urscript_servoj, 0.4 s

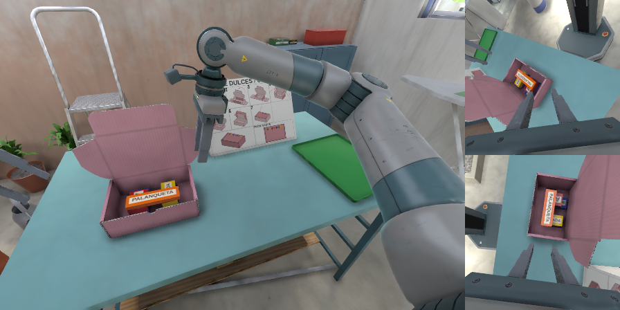R joints 96 34 -74 104 -77 96 -14, 572 -103 992, 0 21 -98, 100 -5 -1, 44. L joints 106 61 -91 101 129 -80 75, 556 260 1010, -6 -58 -82, -58 68 -44, 44. Torso joints 574. Base. Head -21 37. Camera 134 -30 1315, 74 -28 -61, -35 -94 0
servoj([1.6780, 0.5917, -1.2926, 1.8118, -1.3378, 1.6688, -0.2487]) # right
rq_move(167) # right
servoj([1.8434, 1.0640, -1.5926, 1.7567, 2.2456, -1.3978, 1.3127]) # left
rq_move(167) # left
set_torso([0.574])
set_base([0.000, 0.000, 0.0000])
set_head([-0.3604, 0.6496])

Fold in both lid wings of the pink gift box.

servoj([1.5932, 0.7011, -1.2074, 1.5736, -1.2983, 1.6230, -0.5831]) # right
servoj([1.6884, 1.0144, -1.5370, 1.5080, 2.5794, -1.2885, 1.4248]) # left
set_base([0.000, 0.000, -0.0002])
